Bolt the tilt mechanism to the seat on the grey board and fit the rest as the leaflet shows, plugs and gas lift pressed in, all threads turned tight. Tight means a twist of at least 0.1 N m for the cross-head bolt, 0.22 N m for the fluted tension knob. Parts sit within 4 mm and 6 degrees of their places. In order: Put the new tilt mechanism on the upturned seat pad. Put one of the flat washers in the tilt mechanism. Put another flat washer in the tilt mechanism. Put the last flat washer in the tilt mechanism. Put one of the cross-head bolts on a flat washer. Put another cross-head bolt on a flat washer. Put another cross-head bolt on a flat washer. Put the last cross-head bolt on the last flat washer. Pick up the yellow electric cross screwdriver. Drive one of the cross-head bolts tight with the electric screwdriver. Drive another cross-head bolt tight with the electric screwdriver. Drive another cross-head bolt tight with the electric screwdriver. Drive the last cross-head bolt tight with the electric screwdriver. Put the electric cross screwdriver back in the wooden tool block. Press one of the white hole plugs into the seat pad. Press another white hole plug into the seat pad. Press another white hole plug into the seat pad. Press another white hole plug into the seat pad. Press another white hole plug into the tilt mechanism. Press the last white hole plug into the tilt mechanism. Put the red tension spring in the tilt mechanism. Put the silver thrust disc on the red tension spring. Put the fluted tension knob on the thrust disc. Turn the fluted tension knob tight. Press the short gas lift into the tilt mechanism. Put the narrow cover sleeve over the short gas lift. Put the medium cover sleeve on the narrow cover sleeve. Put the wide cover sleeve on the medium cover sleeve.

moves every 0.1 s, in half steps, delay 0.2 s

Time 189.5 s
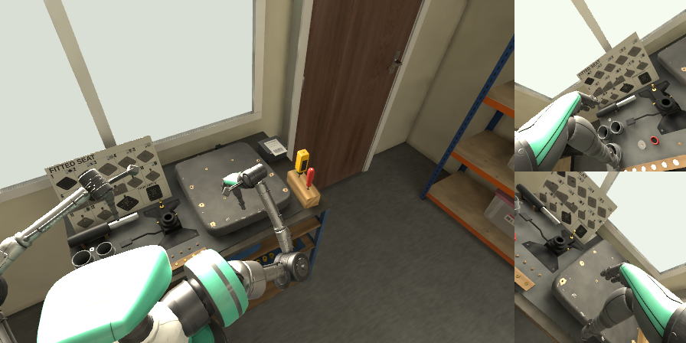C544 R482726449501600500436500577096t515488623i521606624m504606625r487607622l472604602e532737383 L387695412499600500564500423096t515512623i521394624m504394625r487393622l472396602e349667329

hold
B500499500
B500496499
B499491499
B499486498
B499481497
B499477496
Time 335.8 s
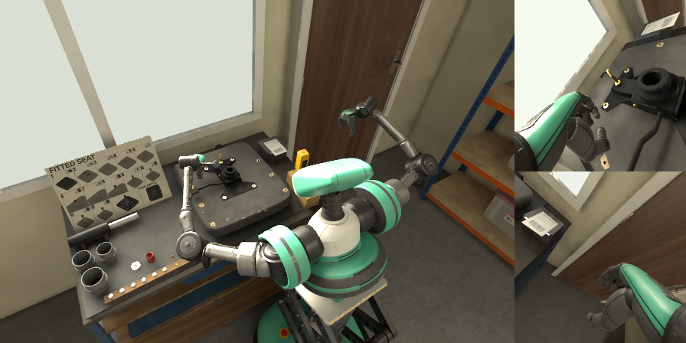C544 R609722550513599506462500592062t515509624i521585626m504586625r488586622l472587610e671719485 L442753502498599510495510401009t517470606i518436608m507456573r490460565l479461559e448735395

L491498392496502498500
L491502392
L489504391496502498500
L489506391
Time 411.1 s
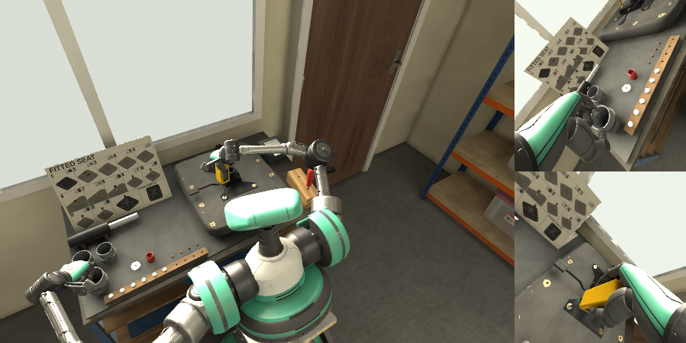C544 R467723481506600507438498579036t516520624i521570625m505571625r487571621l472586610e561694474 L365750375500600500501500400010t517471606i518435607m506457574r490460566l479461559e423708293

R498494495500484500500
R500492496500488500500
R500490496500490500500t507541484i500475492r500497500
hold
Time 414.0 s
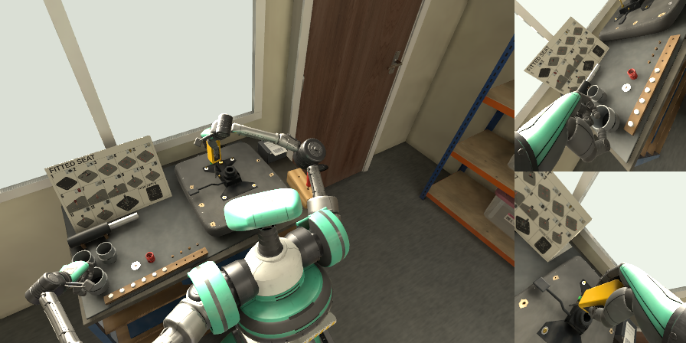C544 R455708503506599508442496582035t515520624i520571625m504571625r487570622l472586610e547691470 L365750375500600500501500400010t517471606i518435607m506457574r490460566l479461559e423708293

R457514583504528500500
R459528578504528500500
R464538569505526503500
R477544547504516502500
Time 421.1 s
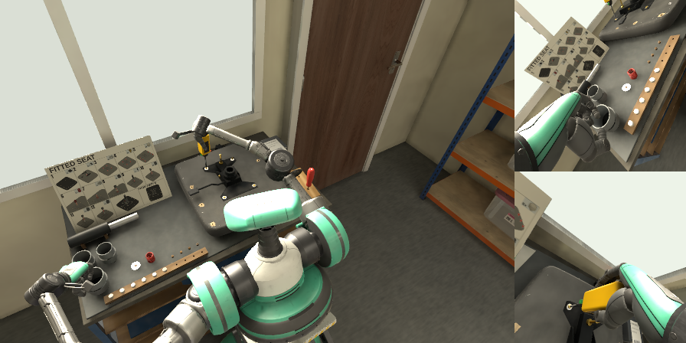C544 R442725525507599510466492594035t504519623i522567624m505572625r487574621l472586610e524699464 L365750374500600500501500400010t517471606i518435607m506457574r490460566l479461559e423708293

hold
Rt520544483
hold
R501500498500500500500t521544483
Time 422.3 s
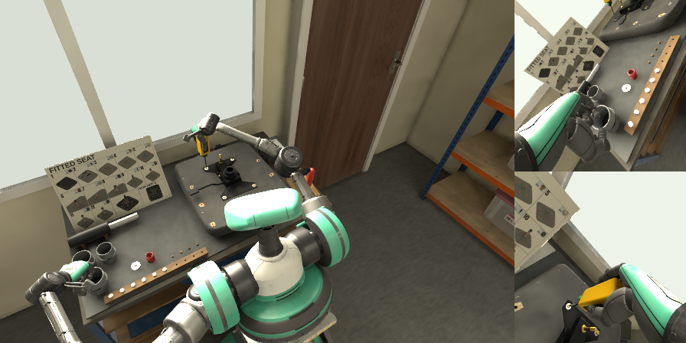C544 R443724524505599514435493575035t521521624i522572625m504571625r487569620l472586610e533700470 L365750375500600500501500400010t517471606i518435607m506457574r490460566l479461559e423708293

R502494496500488500500t504540484m500488496
R502492496502492501500t502539484r501497499
hold
Rt500539484r501497499
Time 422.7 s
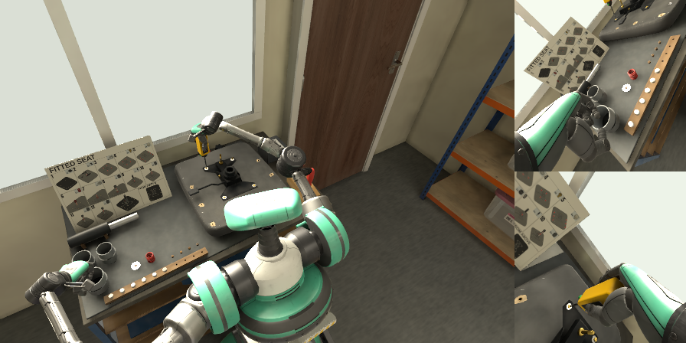C544 R443724524504599515427493568034t523522624i520572625m503570625r487567621l472586610e536700471 L365750375500600500501500400010t517471606i518435607m506457574r490460566l479461559e423708293

hold
Rt498539484
R501492498500500500500
R502488496499494502500t497539484r501497500
R502486496499492502500
Rt496539484
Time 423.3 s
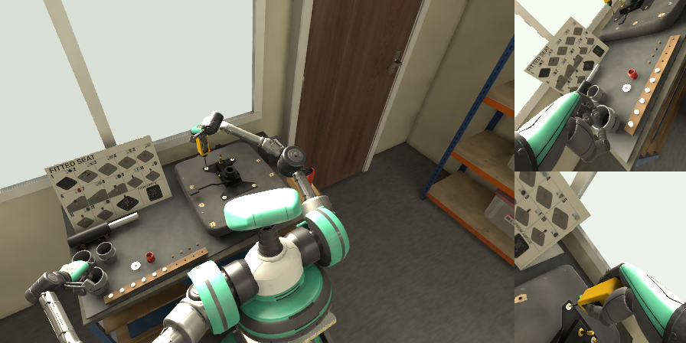C544 R443724524503599515426492567034t523522624i520572625m503570625r487567621l472586610e536700471 L365750375500600500501500400010t517471606i518435607m506457574r490460566l479461559e423708293

hold
Rt495539485r501495499
hold
R506488501500502500500
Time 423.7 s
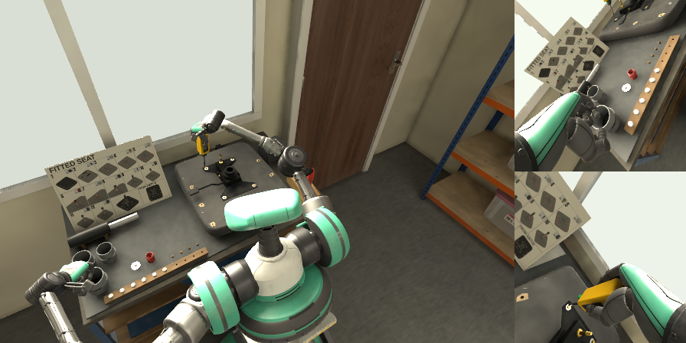C544 R443722524502599514424492565035t521522624i520572625m503570625r487568622l472586610e536700471 L365750375500600500501500400010t517471606i518435607m506457574r490460566l479461559e423708293

R518468510500508500500
R533454523499518497500t496540484i501475492r501494498
R553456536497528496500
R566468546496534498500
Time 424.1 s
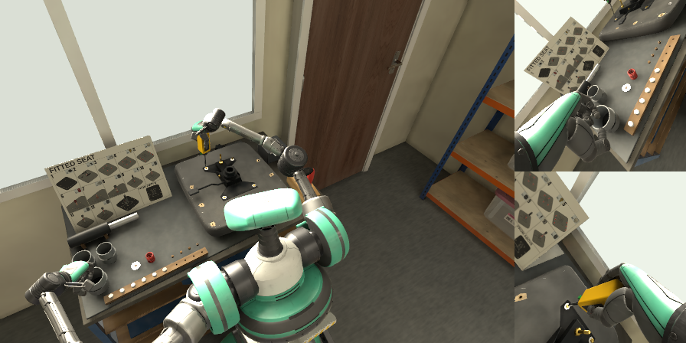C544 R446719526503599514427493568035t518521625i520572625m503570625r487569622l472586610e536698470 L365750375500600500501500400010t517471606i518435607m506457574r490460566l479461559e423708293

R574482552496538498500
R576494553496538498500i499477493
R576508553497538496500
R565520545497532496500
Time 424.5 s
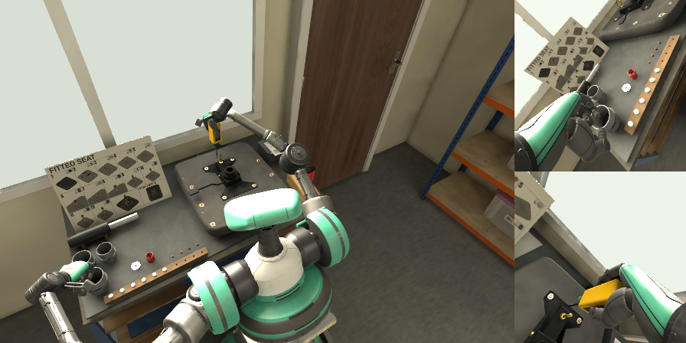C544 R460714535508599509447496585036t514520624i522570625m504571625r487571622l472586610e539695470 L365750375500600500501500400010t517471606i518435607m506457574r490460566l479461559e423708293

R547532530498522499500
R527530517498512499500
R511516506
hold
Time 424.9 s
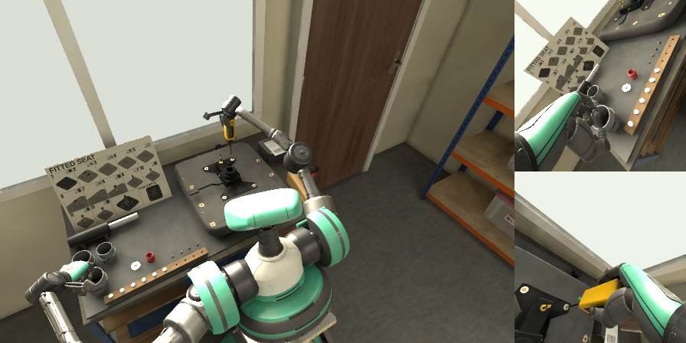C544 R473719544511599505466499594036t514520624i522570625m504571625r487571622l472586610e543698472 L365750375500600500501500400010t517471606i518435607m506457574r490460566l479461559e423708293

R499496497
hold
hold
hold
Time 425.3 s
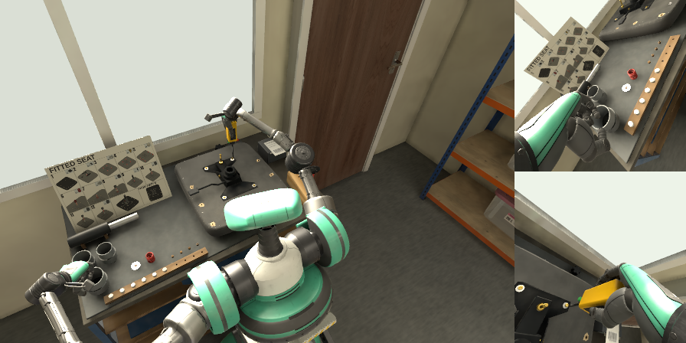C544 R473721544511599505466499594036t514520624i522570625m504571625r487571622l472586610e543698472 L365750375500600500501500400010t517471606i518435607m506457574r490460566l479461559e423708293

R498496499
Rt502541484i498478493
hold
hold
hold
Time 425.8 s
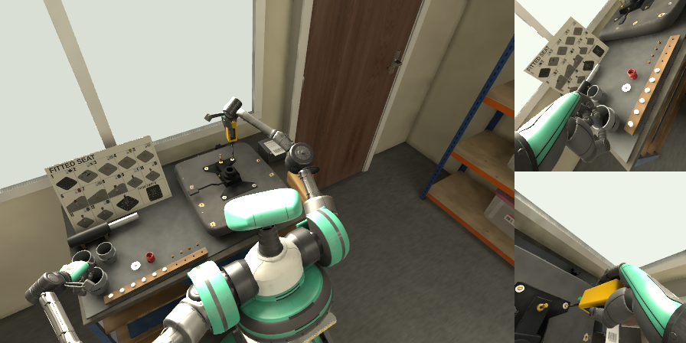C544 R473721544511599505466499594036t514520624i521571625m504571625r487571622l472586610e543698472 L365750375500600500501500400010t517471606i518435607m506457574r490460566l479461559e423708293

R498498499
R497502501
R497502501
R498502499
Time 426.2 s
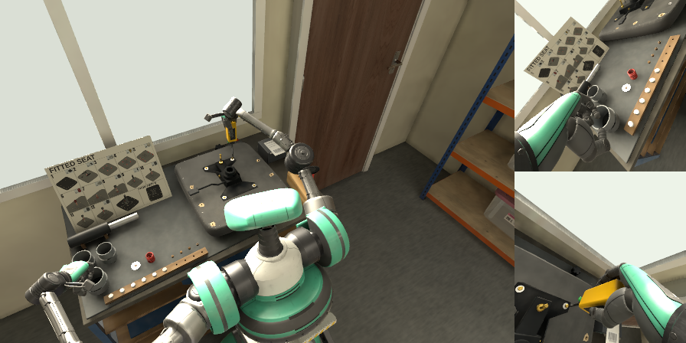C544 R473721545511599505466499594036t514520624i521571625m503571625r487571622l472586610e542698472 L365750375500600500501500400010t517471606i518435607m506457574r490460566l479461559e423708293

R498502499
R501504498
R501504498
R503502499
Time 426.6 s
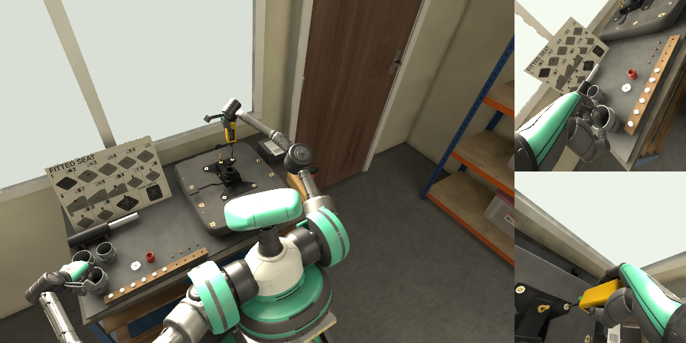C544 R472723545511599505466499594036t514520624i521571625m503571625r487571622l472586610e542699472 L365750375500600500501500400010t517471606i518435607m506457574r490460566l479461559e423708293

R501496498
hold
hold
hold
hold
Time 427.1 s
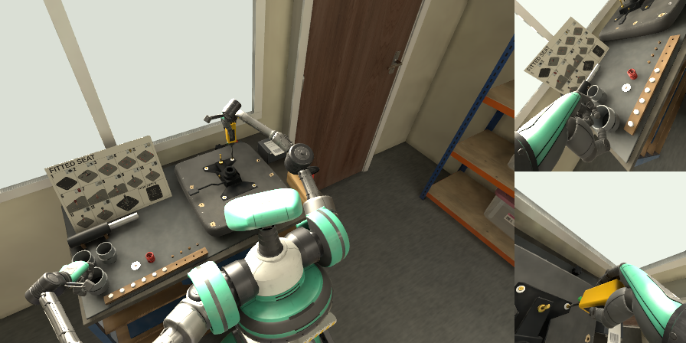C544 R472723545511599505466499594036t514520624i521571625m503571625r487571622l472586610e542699473 L365750375500600500501500400010t517471606i518435607m506457574r490460566l479461559e423708293

hold
R500498500
R500504500
R500510500
R500514500
Rt503541484
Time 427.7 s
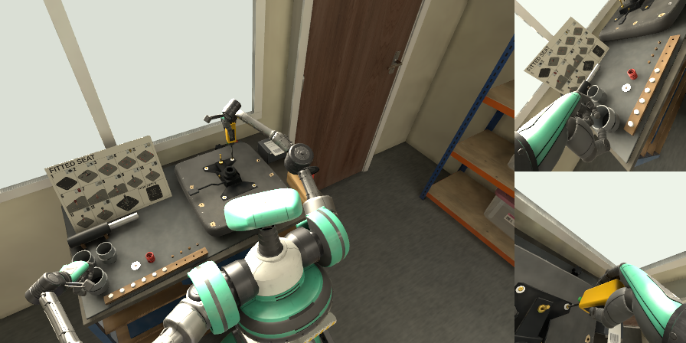C544 R472723545511599505466499594035t514520624i521571625m503571625r487571622l472586610e542699473 L365750374500600500501500400010t517471606i518435607m506457574r490460566l479461559e423708293

R501516503
hold
hold
hold
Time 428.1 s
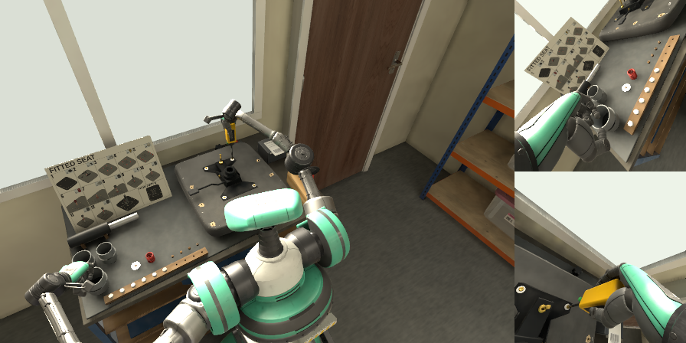C544 R472723544511599506466498594035t514520624i521571625m503571625r487571622l472586610e543699473 L365750374500600500501500400010t517471606i518435607m506457574r490460566l479461559e423708293

hold
hold
hold
hold
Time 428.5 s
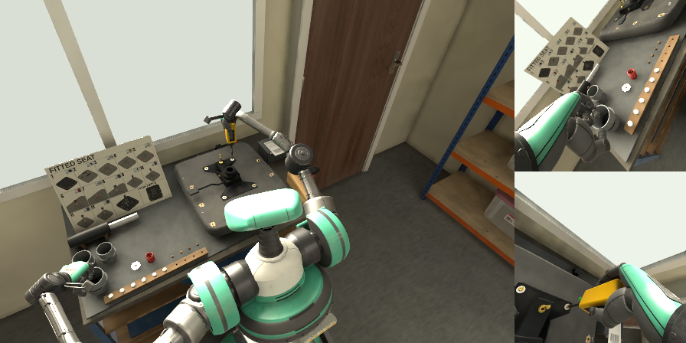C544 R472723544511599505466499594035t514520624i521571625m503571625r487571622l472586610e543699473 L365750374500600500501500400010t517471606i518435607m506457574r490460566l479461559e423708293

R501514503498502499500
hold
hold
R502514501
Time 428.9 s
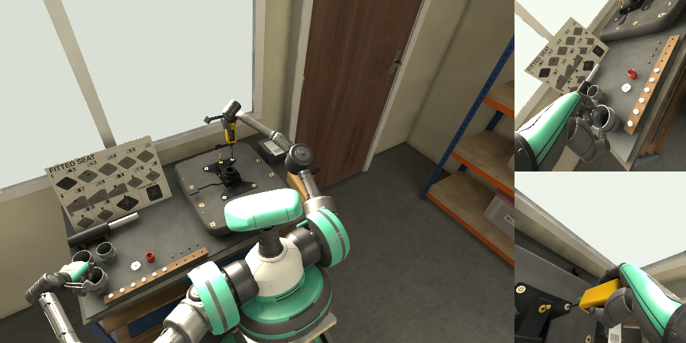C544 R472723544511599505467499594035t514520624i521571625m503571625r487571622l472586610e542699473 L365750374500600500501500400010t517471606i518435607m506457574r490460566l479461559e423708293

hold
R501514503
hold
R501516503
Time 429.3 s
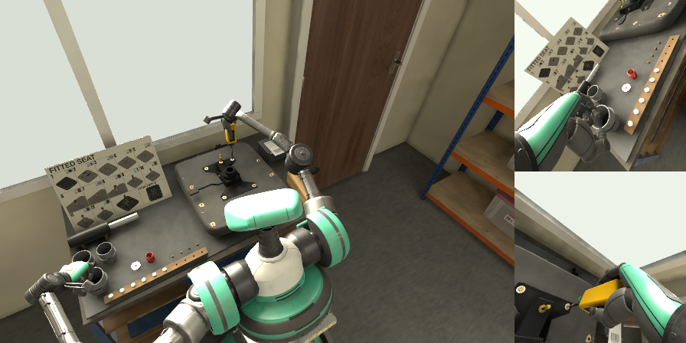C544 R472723544511599505467499594035t514520624i521571625m503571625r487571622l472586610e542699473 L365750374500600500501500400010t517471606i518435607m506457574r490460566l479461559e423708293

hold
R502514501500502500500
hold
R501516503
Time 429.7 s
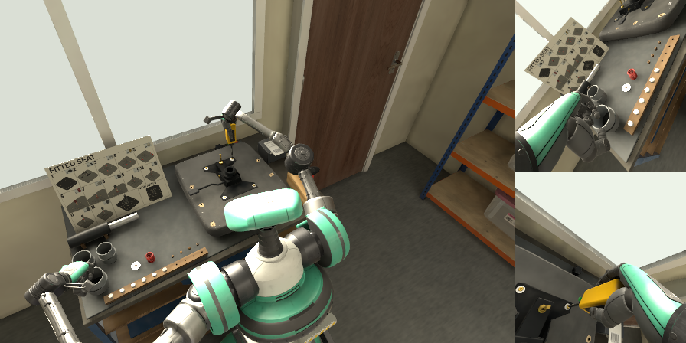C544 R472724544511599505467499594035t514520624i521571625m503571625r487571622l472586610e543699473 L365750374500600500501500400010t517471606i518435607m506457574r490460566l479461559e423708293

hold
hold
hold
hold
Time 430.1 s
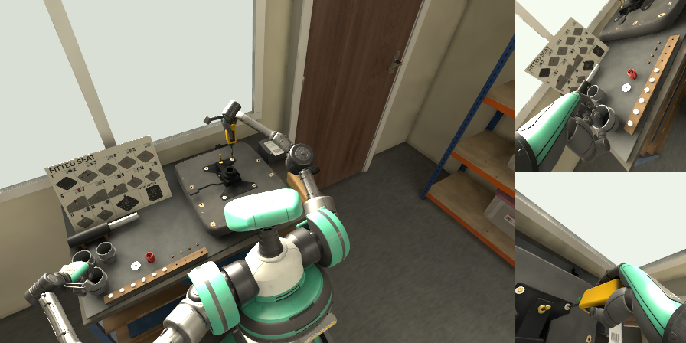C544 R472724544511599506468498595035t514520624i521571625m503571625r487571622l472586610e543699473 L365750374500600500501500400010t517471606i518435607m506457574r490460566l479461559e423708293

hold
hold
R499516502498502499500
hold
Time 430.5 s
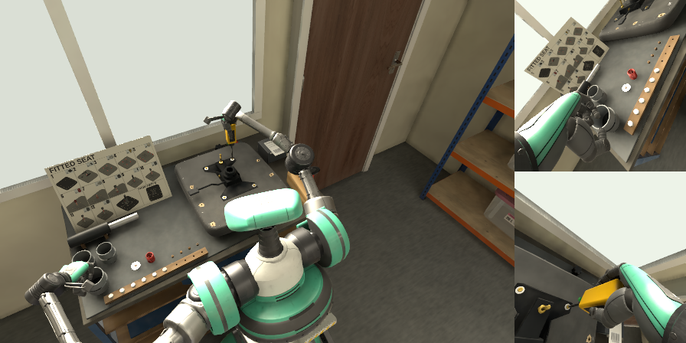C544 R472724544511599506468498595035t514520624i521571625m503571625r487571622l472586610e543699473 L365750374500600500501500400010t517471606i518435607m506457574r490460566l479461559e423708293

hold
hold
R501516503t504541484m501487496r501492497
hold
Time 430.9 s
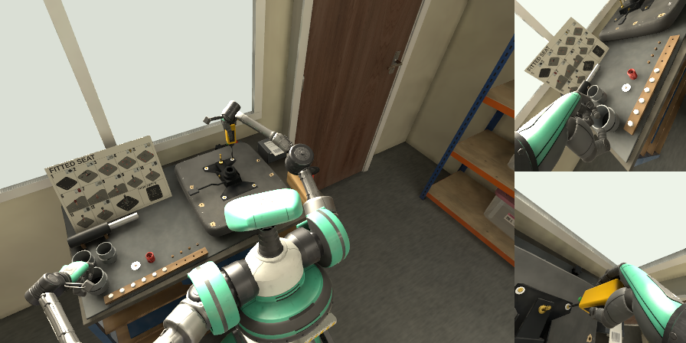C544 R472724544511599505468498595035t514520624i521571625m503571625r487571622l472586610e542699473 L365750374500600500501500400010t517471606i518435607m506457574r490460566l479461559e423708293

hold
Rr501493498
hold
R503514504
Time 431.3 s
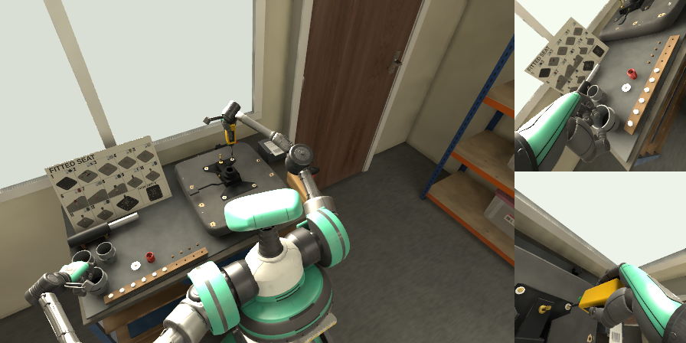C544 R472724544511599505468498595035t515520624i521570625m504571625r487571621l472586610e542699473 L365750374500600500501500400010t517471606i518435607m506457574r490460566l479461559e423708293

hold
R501516503
hold
Rt510542485i499480494r501492498
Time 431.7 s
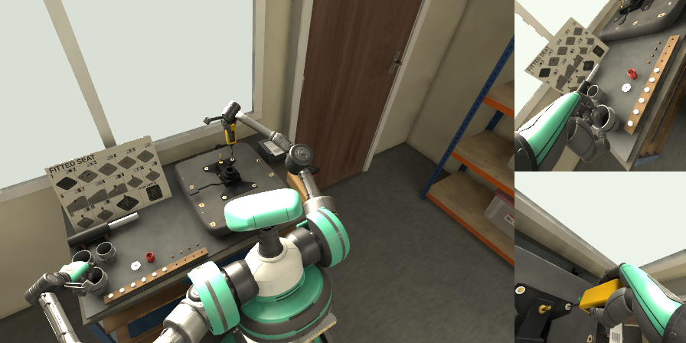C544 R472724544511599505468498595036t511520624i521570625m504572625r487572621l472586610e543699473 L365750374500600500501500400010t517471606i518435607m506457574r490460566l479461559e423708293

R501498503500500500500t514542485r501492498
Rt518543484i499484495r501492498
Rt521544484i498486496m499487496
Rt522545484r500492498
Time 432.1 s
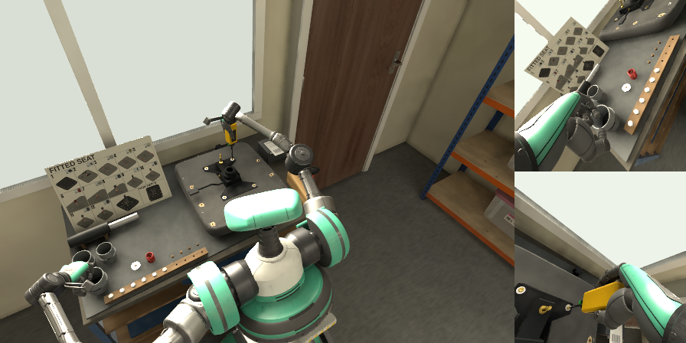C544 R471724545511599506466498594035t503518623i522565624m505571625r488574621l472586610e543700473 L365750374500600500501500400010t517471606i518435607m506457574r490460566l479461559e423708293

Rt523545483i498486495
R503498499498498499500
R504498497498484499500t524545482i499485495r500492498
R503496495500474500500
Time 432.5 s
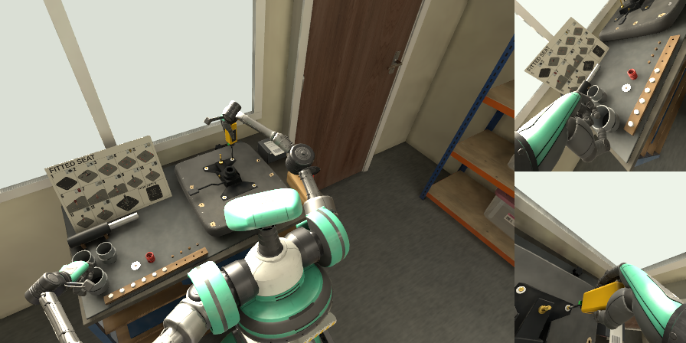C544 R472724545510599506463498593035t505519624i521566625m505571625r488574621l472586610e544700473 L365750375500600500501500400010t517471606i518435607m506457574r490460566l479461559e423708293

R501496494500470500500t522545482
R501496494500470500500t520544482i499481494
R499496493500472500500
R498496495500476500500t514542483i498478493
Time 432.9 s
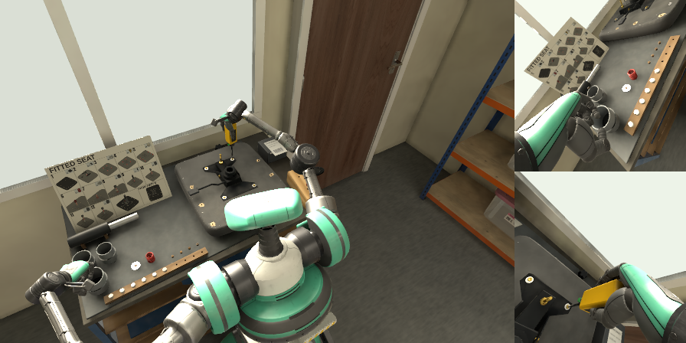C544 R473724544509599508442498582036t515520624i521570625m505572626r488572621l472586610e549701475 L365749375500600500501500400010t517471606i518435607m506457574r490460566l479461559e423708293

R499494497499480502500
R500494496499484502500t508541483m500487495e506496501
R500494496500488500500e510480494
R500492496500492500500t504540483i501476492r500497500
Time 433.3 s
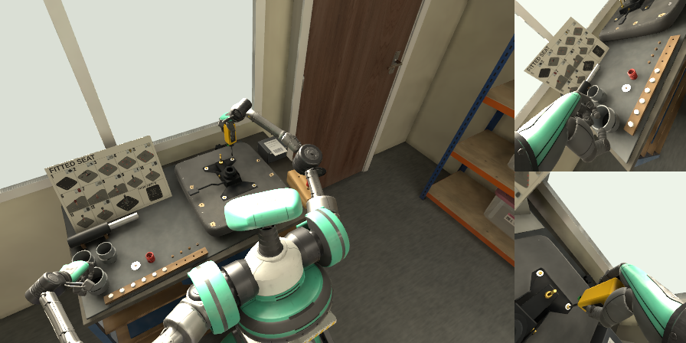C544 R472724544507599509429499570035t522521624i519572626m504570625r488569620l472586610e552702476 L365750375500600500501500400010t517471606i518435607m506457574r490460566l479461559e423708293

Re505486496
R501492498t501540484
hold
Rt500540485i499475492r500497500
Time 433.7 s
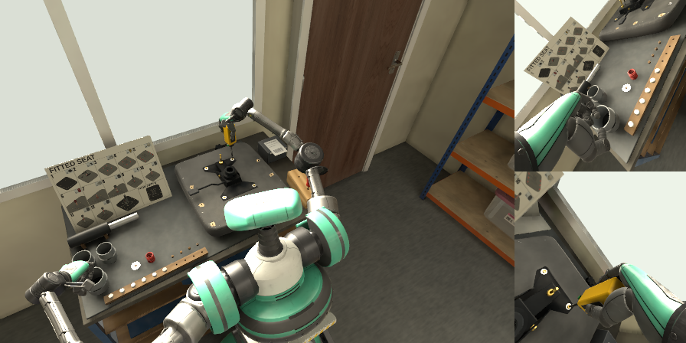C544 R472724543507599509426499567035t523521624i521572626m504570625r488568620l472586610e552700475 L365750375500600500501500400010t517471606i518435607m506457574r490460566l479461559e423708293

hold
Rt499540485r501496499
hold
Rt498540484
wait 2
Rt497540484
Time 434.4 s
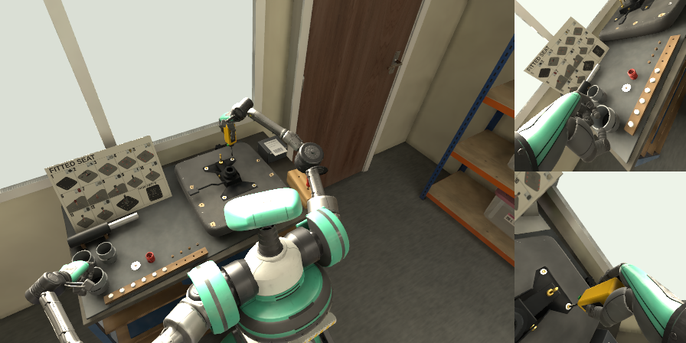C544 R472724543507599509426499567035t521521624i519572626m504570625r488568621l472586610e552699475 L365750375500600500501500400010t517471606i518435607m506457574r490460566l479461559e423708293

hold
hold
Rt496540484
hold
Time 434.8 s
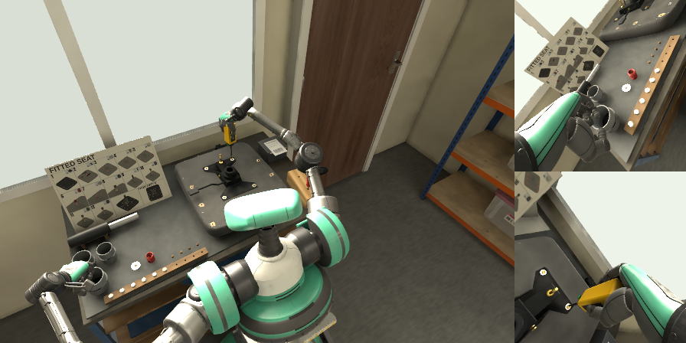C544 R472723543506599509426499568035t520521624i519572626m504570625r488569621l472586610e552699475 L365750374500600500501500400010t517471606i518435607m506457574r490460566l479461559e423708293

hold
hold
hold
hold
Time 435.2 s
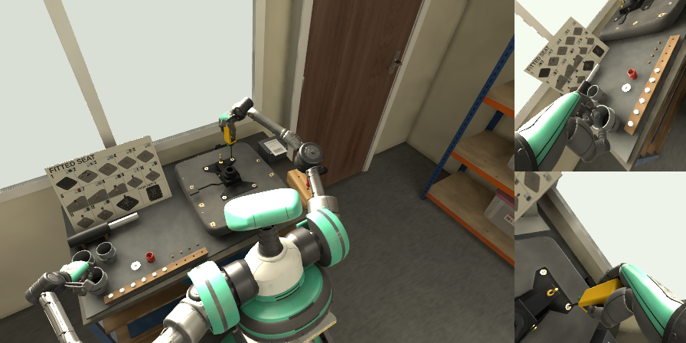C544 R472723543506599509426499568035t518521624i519572626m504571625r488570621l472586610e552699475 L365750375500600500501500400010t517471606i518435607m506457574r490460566l479461559e423708293

R503500499t497540484i501476492r501495499
hold
hold
hold
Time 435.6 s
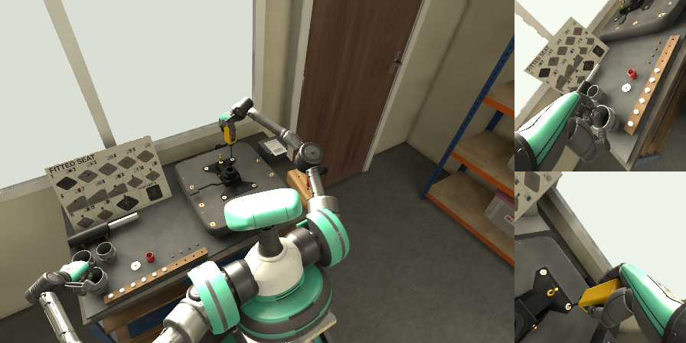C544 R473723543506599509426498568035t516521624i520571625m504571625r488570621l472586610e552699475 L365750375500600500501500400010t517471606i518435607m506457574r490460566l479461559e423708293

R520488493
R543476485500504500500i499478493
R569472478502510501500
R589478471500514500500e593486492
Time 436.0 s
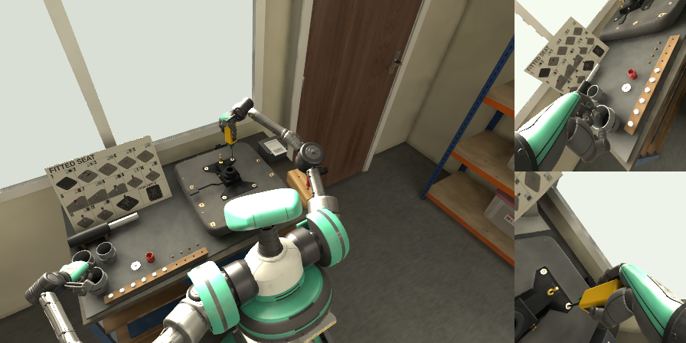C544 R475722542507599509427499568036t513520624i521570625m504571625r488572621l472586610e558699475 L365750375500600500501500400010t517471606i518435607m506457574r490460566l479461559e423708293

R597486469500514500500e601494487
R597490469500516500500
R597494469499516497500
R597494469498516499500
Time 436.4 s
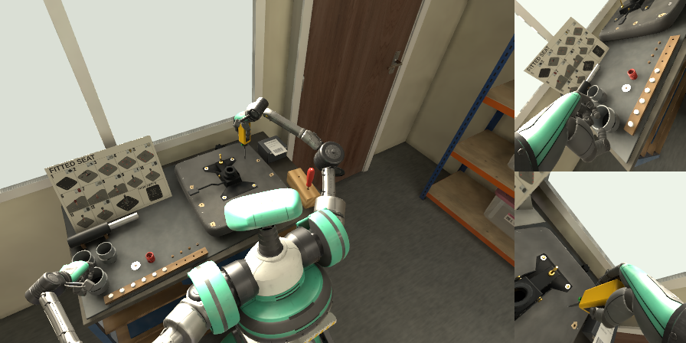C544 R494718537507599510434497575036t513520624i521571625m504571625r488572621l472586610e578698473 L365750375500600500501500400010t517471606i518435607m506457574r490460566l479461559e423708293

R598496467500516500500
R598496467500516500500
R597498469499516497500t503541484
R597500469499516497500
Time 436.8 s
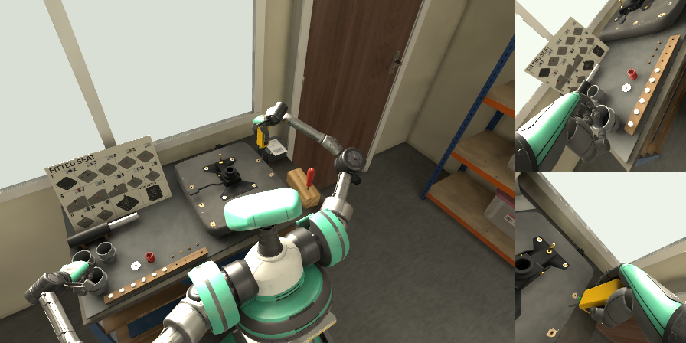C544 R515718530508599509443497582036t513520624i521570625m504571625r488572621l472586610e597702467 L365750375500600500501500400010t517471606i518435607m506457574r490460566l479461559e423708293

R597502469498516499500
R597504469500516500500
R596508471500514500500
R591512472499512497500
